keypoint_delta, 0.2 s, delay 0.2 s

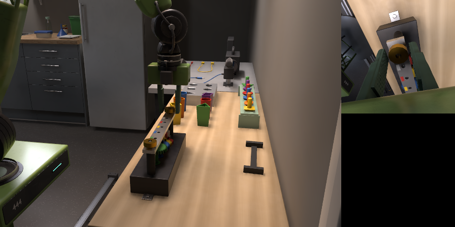R -4 310 886, 0 100 0, 98 0 -20, 36. Base. Camera 426, 0 33 94, 100 0 0

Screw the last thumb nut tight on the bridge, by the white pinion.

R500500500504500465496500535 B500500500
